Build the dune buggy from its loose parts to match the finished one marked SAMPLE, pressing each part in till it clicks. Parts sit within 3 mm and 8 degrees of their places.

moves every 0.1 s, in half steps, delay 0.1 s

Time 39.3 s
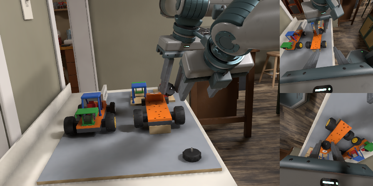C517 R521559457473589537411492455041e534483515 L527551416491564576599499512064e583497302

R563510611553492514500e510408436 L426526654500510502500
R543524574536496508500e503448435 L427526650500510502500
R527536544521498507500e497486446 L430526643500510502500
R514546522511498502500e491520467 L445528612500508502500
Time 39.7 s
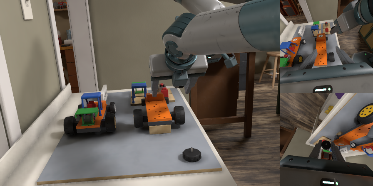C517 R531561474464573558414498449041e536471507 L515556439496564577600499506082e569501321

R508552509e488536478 L462528579
R505552503502500500500 L482518539
R504552497 L494508515500500502500
R504550497
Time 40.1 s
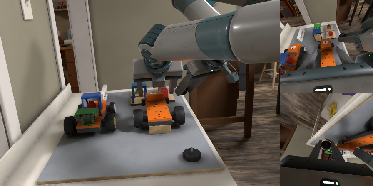C517 R532571477463569562414500448041e533477501 L507561456499564577600499502082e561506338

R504546497
R502532500
hold
hold
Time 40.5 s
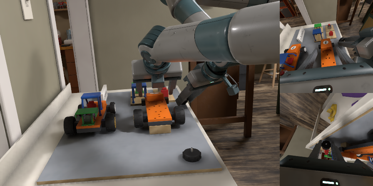C517 R532578477463569562414500448041e532482499 L507561456499564577600500501082e561506338

hold
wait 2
L501498496
hold
hold
